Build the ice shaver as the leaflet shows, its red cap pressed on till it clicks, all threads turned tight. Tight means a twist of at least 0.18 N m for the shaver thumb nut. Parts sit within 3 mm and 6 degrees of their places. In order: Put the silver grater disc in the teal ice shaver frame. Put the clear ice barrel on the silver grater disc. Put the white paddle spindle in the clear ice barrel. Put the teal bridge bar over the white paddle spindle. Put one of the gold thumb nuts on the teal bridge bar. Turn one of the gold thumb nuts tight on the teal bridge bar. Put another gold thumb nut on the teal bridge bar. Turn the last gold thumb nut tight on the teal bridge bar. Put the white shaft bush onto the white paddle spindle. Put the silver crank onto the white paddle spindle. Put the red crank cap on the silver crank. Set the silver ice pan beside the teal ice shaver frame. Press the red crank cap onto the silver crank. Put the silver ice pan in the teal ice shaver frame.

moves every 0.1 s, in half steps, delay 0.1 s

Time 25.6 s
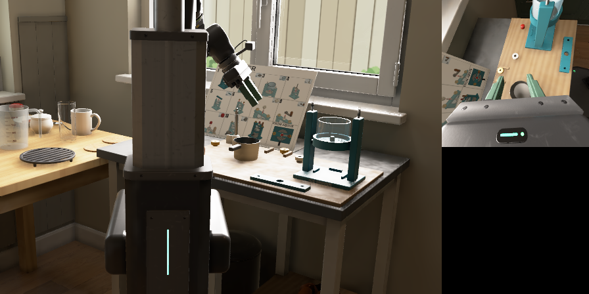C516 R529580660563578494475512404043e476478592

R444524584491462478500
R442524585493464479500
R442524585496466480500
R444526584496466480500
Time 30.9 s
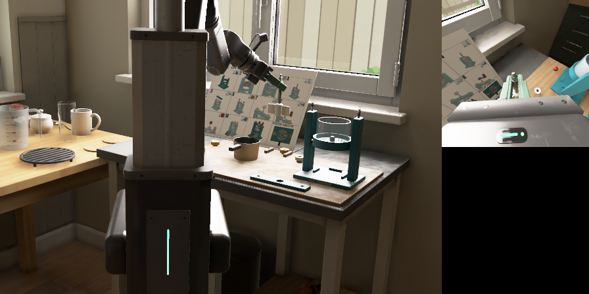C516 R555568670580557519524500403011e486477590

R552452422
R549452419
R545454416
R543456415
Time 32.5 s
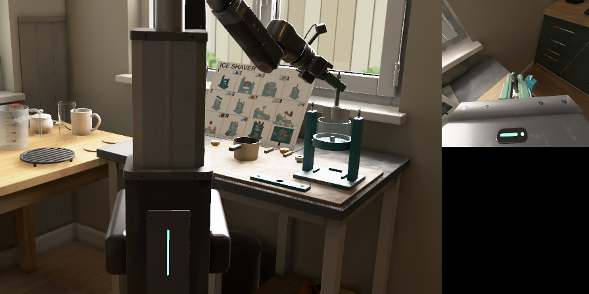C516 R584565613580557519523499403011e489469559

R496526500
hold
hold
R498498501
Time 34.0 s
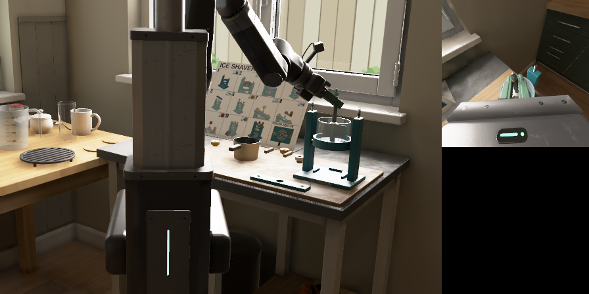C516 R584572614580556521525500403011e493470561

R497510499
R498510501
R498510501
R498510501
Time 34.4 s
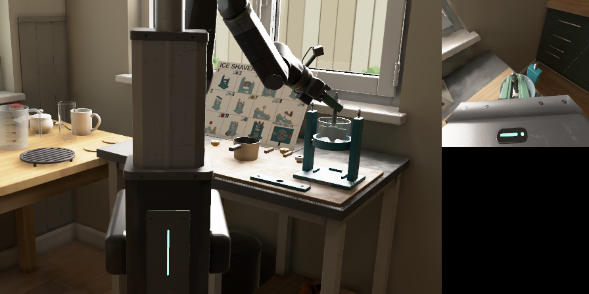C516 R584575614580556520525500403011e495471562

R497508499
R497506499
hold
hold
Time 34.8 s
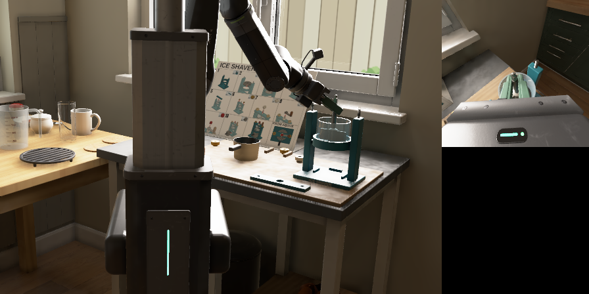C516 R584576614580556521525500403011e496471562

R498498501500500500500
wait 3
R497500499500500500515
R498502501
R498504501
hold
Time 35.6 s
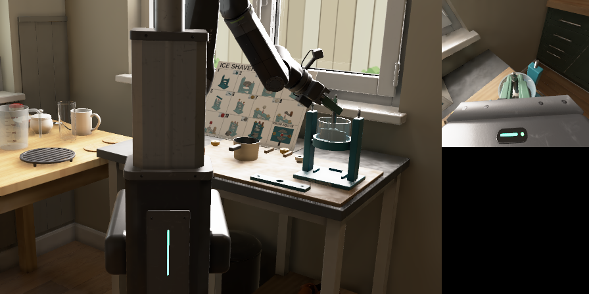C516 R583576614580556521525500403017e497471562

R500502500
hold
hold
hold
hold
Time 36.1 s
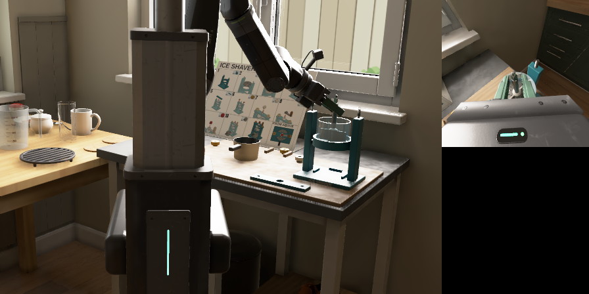C516 R584576614580556521525500403026e497471562

hold
R478488494
R456480488500502500500
R432484478500510500500
R422502469498520501500
R429524465499528503500
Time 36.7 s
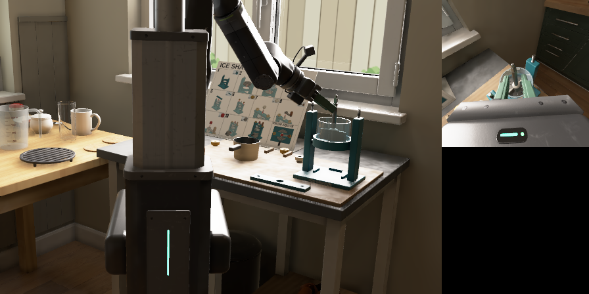C516 R573574610581556517520500402026e487469559

R439540463499532503500
R444548465499534503500
R445548467499536503532
R446550468499536503500
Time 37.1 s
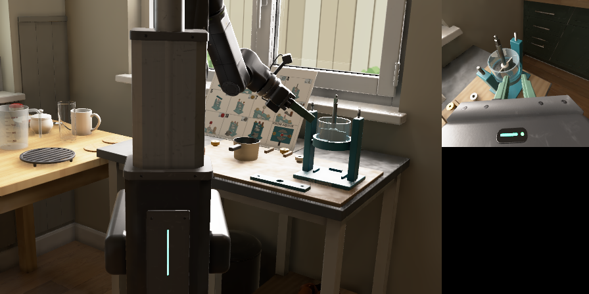C516 R560582603581558498497500400026e487471568

R446552475499536503500
R450554484500536504500
R452556494500536504500
R457558505501536502500
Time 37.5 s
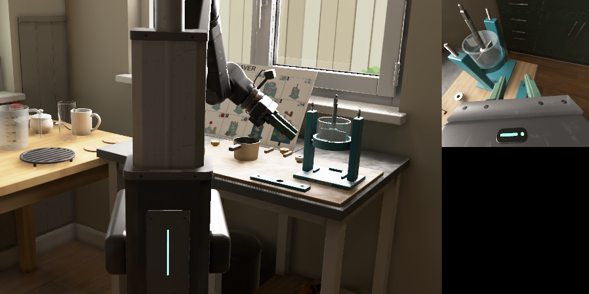C516 R549593598576560477471500404058e488475584

R460562514501534502500
R469572515502532504500
R480578510502528504500
R496566500501518502500
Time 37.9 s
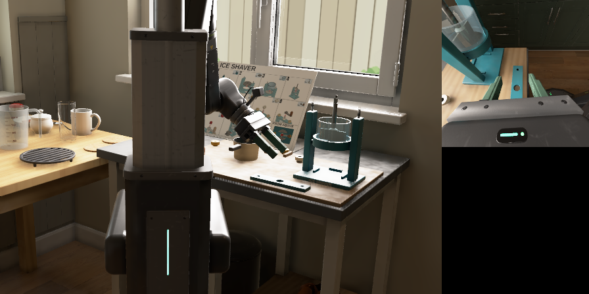C516 R542608601568562459449500414058e490487606

R506546493501508502500
R506522493
hold
R498500496
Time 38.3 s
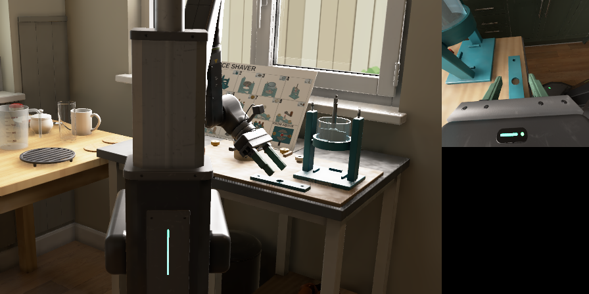C516 R543616600564562455443500418058e493491611

hold
R501502497
R510512494
R517524489
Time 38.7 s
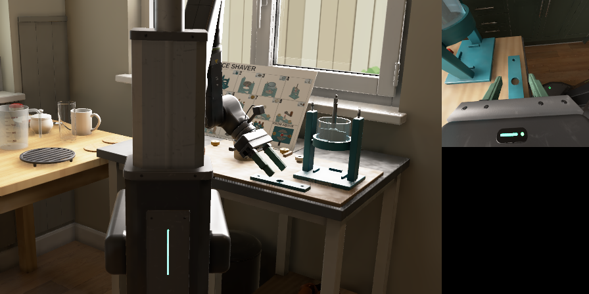C516 R543617600564562456444500417058e495492612

R513530490
R507528495
R501516497
R499504498
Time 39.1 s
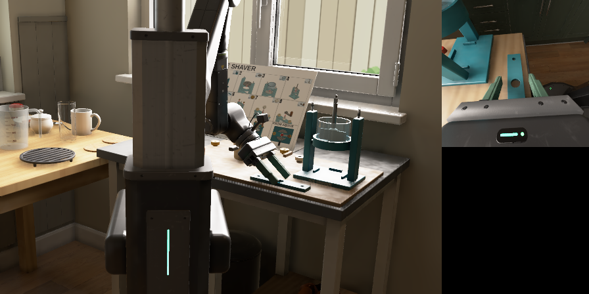C516 R546623598564562456444500417058e500497616

hold
R497498499500500500460
R497500499500500500460
R500500500500500500460
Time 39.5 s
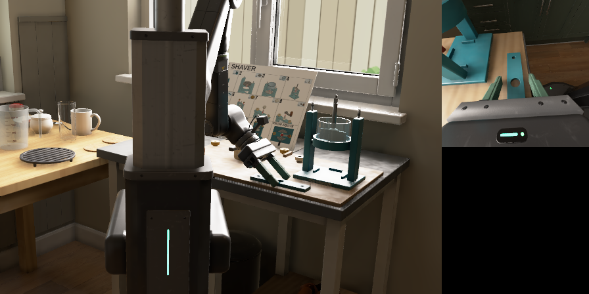C516 R545623598564562456444499417054e499497616

R500498500502500499460
R499498498502500499465
hold
hold
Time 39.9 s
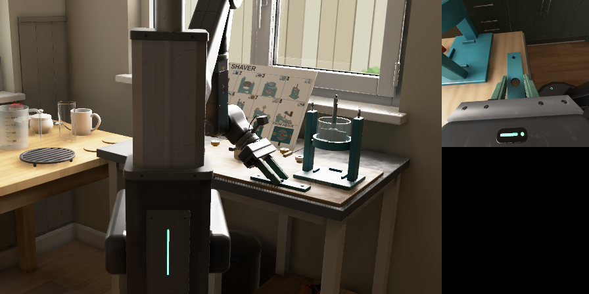C516 R546623598565562456444500417035e500497616

R499498498500500500500
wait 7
R498498496
hold
hold
R497498499
R497494499
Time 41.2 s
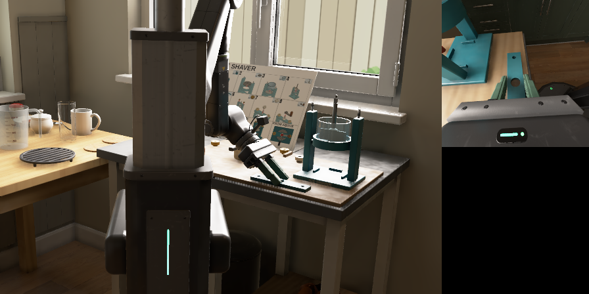C516 R546623598565562456444500417035e500497616

R497474499
R502450499
R512426497
R523408497
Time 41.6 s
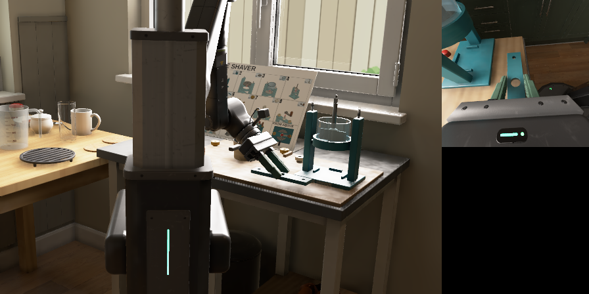C516 R547614598564563456444500417035e496489607

R530402499
R534404499
R536406498
R537404500
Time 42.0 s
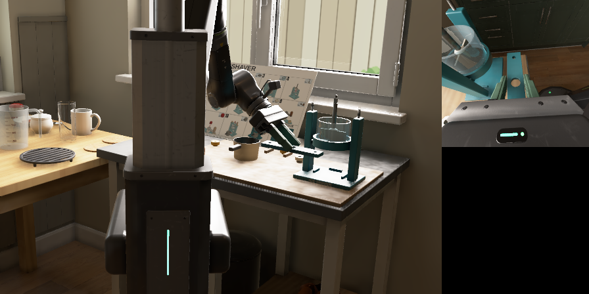C516 R554594598564563456444500417035e491478588

R539404501
R540406503
R544410508
R547412515
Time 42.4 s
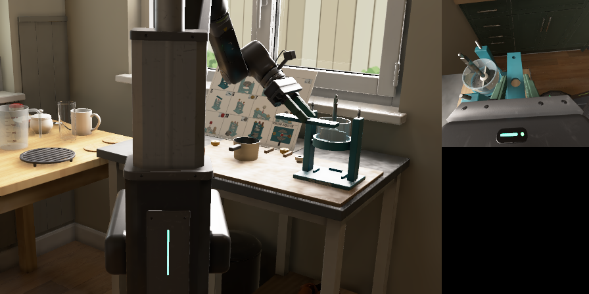C516 R563574599564563456444500417035e488472574

R554420525
R558428535
R564442545
R562458550
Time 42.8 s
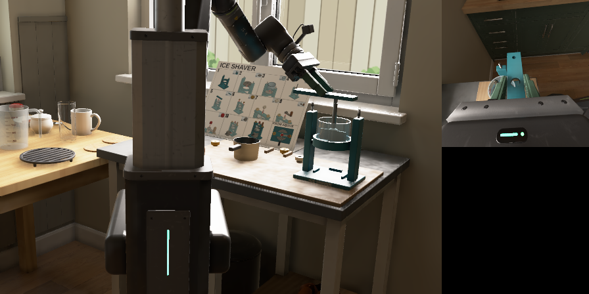C516 R576559606564563456444500417035e490472574

R544492538
R521518519
R504518505
hold
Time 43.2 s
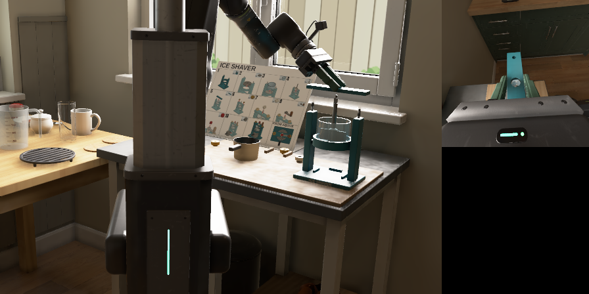C516 R583560612564562456444500417035e494475579

hold
hold
hold
R497500499
R497504499500502500500
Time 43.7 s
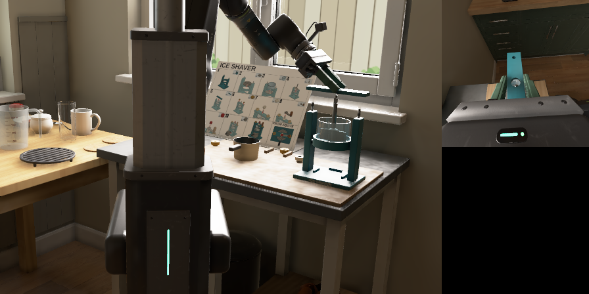C516 R583561612565562456444500417035e494475580

R497506499
R497506499
R496508500
R496508500
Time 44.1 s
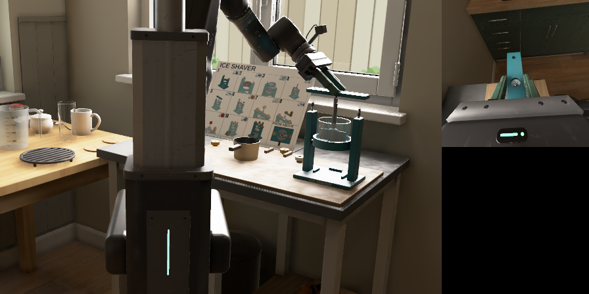C516 R583563612564563455443500418035e495476581

R497508499
R499508498
R497508499
R497508499
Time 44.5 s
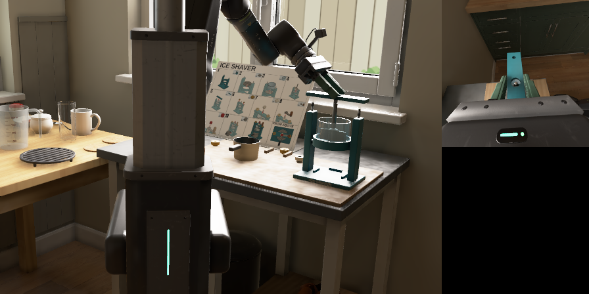C516 R583565612564563455443500418035e496476582

R497508499
R497508499
R497508499
R497508497
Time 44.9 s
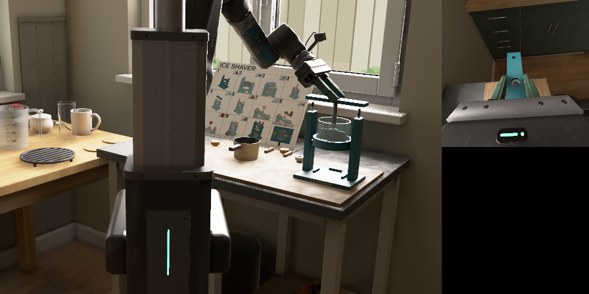C516 R583568612564562455443500418035e497477583

R497508497
R497508499
R497508499
R497510499
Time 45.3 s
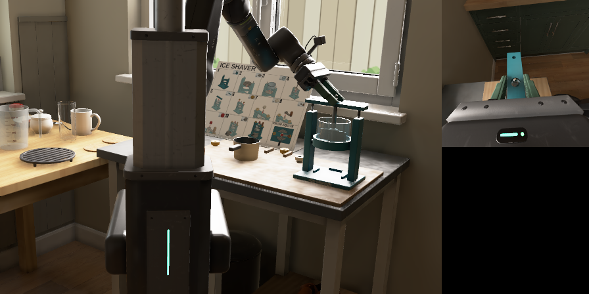C516 R582570612564563456443500418035e498477584

R497510499
R497508499
R497506499
R497508499
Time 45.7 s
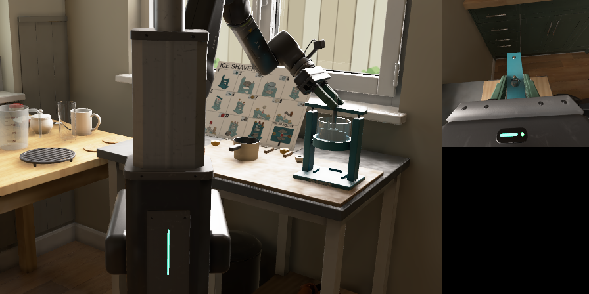C516 R582573612564563455443500418035e499478585

R497508499
R499508498
R499508498
R497508499
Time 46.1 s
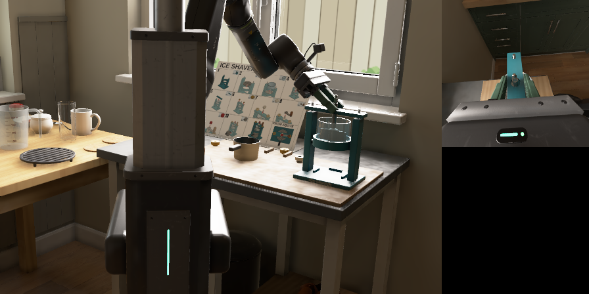C516 R583575612564563455443500418035e500479587

R497506499
hold
R497496499500500500500
hold
hold
R497498499
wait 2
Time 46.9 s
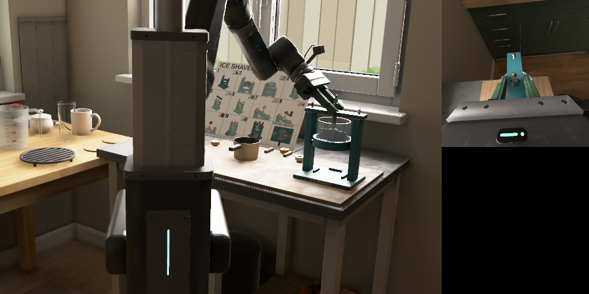C516 R583576612565562455443500418035e500479587

R496498500503500501500
R496498502503498501515
R496500502
R496500500500500500500
hold
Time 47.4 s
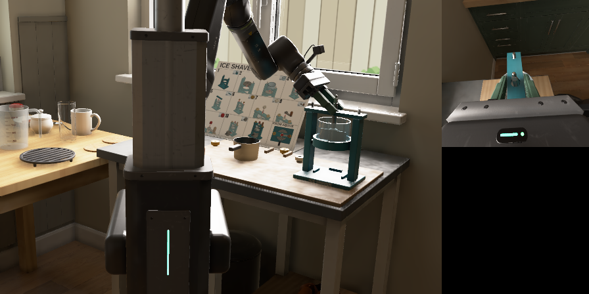C516 R582576612565562456444500417036e500479587

R497498499
hold
hold
hold
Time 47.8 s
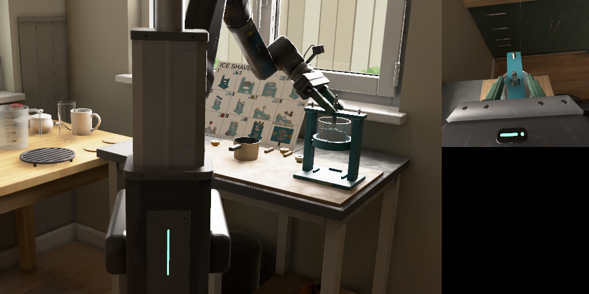C516 R582576612564562456443500417050e499479587

R494476502
R486452508500500500497
R472436520
R457440537
R442472554
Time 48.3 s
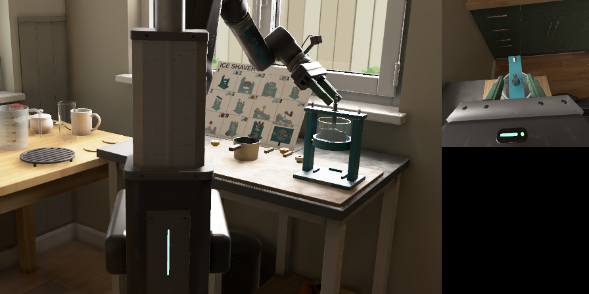C516 R578566615564563456444500417047e493476583

R434512564500500500500
R431534570502496504500
R432538571506490508500
R431540570507486512500
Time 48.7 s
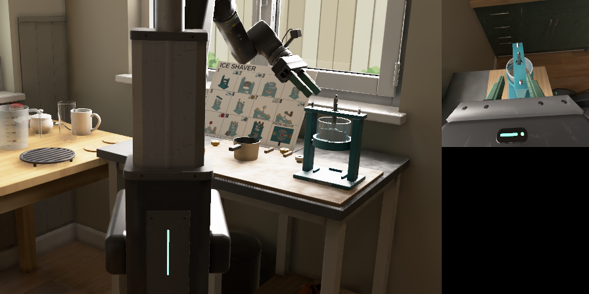C516 R564568630564564458445500416047e489478591

R432542571509482516500
R432544571511480521500
R432544571512478523500
R433542569513476525500
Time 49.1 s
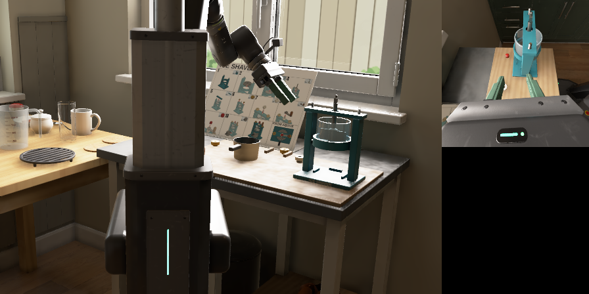C516 R550578645560574471457499410047e484480596

R436542565511474526500
R437540563511474526500
R437540563509474527500
R437538563507474527500
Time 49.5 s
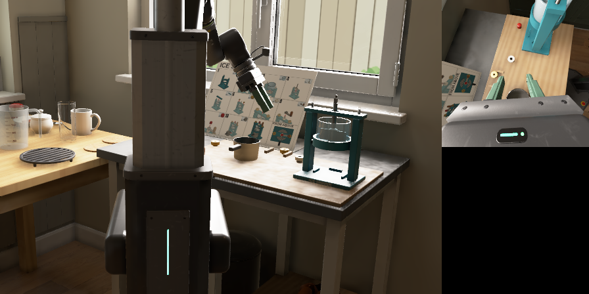C516 R536587660549586487475500403047e481482600

R435538564506474526500
R437538561504476526500
R436538559503476527500
R436538559501474528500
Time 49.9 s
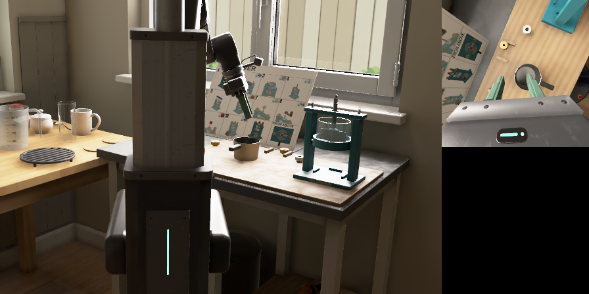C516 R522596673533594497494500400047e479486606

R436536559501474528500
R436536559501476528500
R437538557498476527500
R438546554497476525500
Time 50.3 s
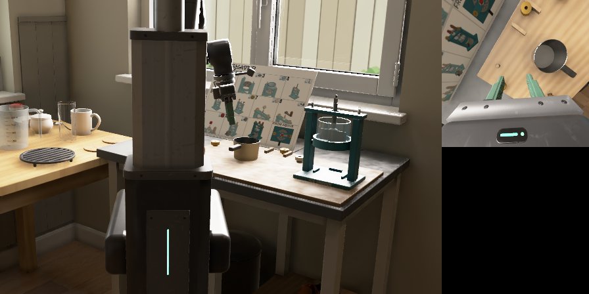C516 R508604686514599501512500401047e478492616

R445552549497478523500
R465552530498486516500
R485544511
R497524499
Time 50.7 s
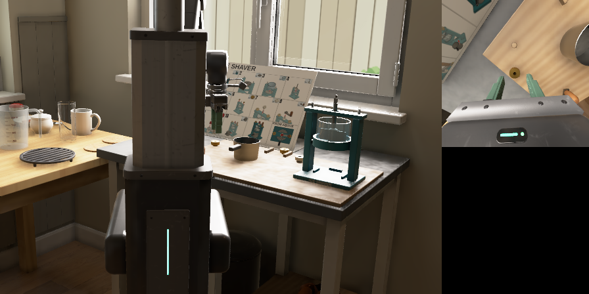C516 R499615695500600500526500403047e477501625

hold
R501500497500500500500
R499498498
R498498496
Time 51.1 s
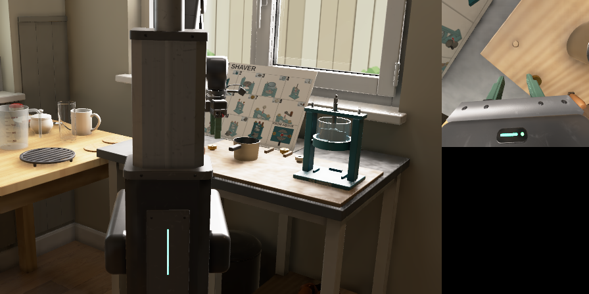C516 R499617695500600500526500403047e478501625

R496498484
R493498468
R491496452
R491496443
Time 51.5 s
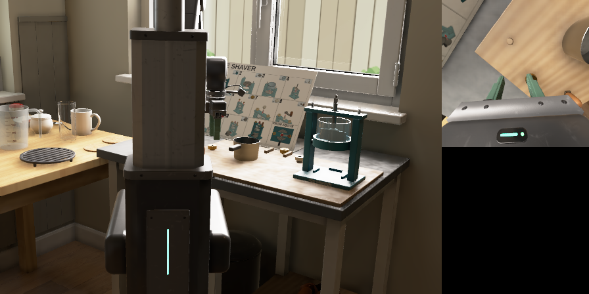C516 R497617689500600500526500403047e477498622

R492498449
R494498466
R495500483
hold
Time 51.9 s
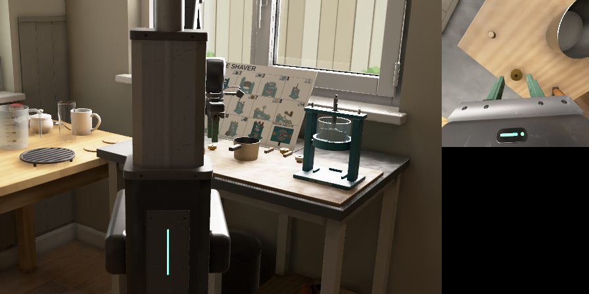C516 R496617682500600500525500403047e476494618

hold
R501498497
hold
hold
hold
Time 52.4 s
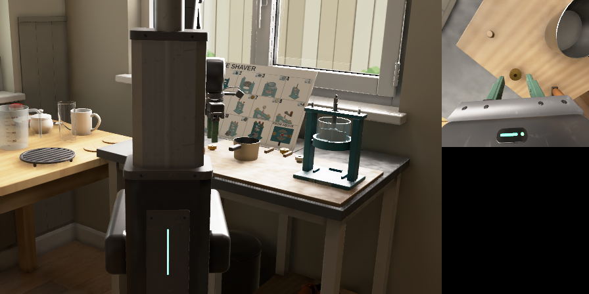C516 R496617682500600500525500403047e476494618

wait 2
R492506497
R484514494
R491520495
R504522498
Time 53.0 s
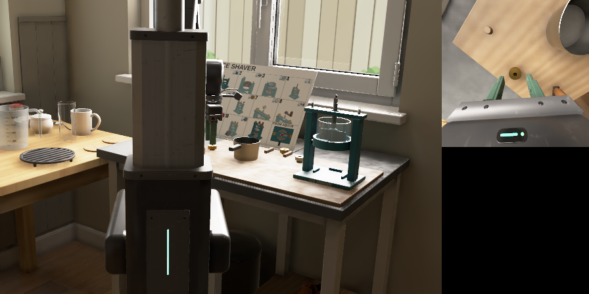C516 R494619681500600500526500403047e476495618

R510524502
R510522502
R506514500
hold
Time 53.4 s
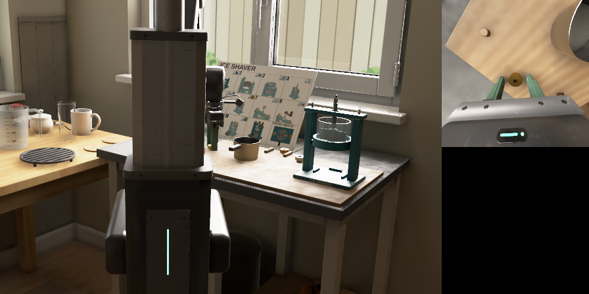C516 R497625682500600500526500403047e477498622

hold
R499498498500500500460
R499498498500500500460
R499498498500500500460
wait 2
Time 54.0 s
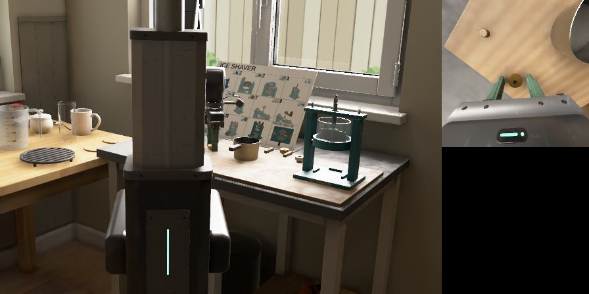C516 R496625682500600500526500403031e477498622

R499498498500500500469
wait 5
R501474497
R506448493
R527434476
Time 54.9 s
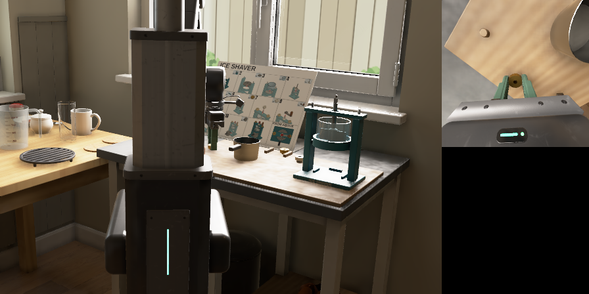C516 R497621681500600500526500403027e477495619

R549434456
R563436443
R570442439
R572444438
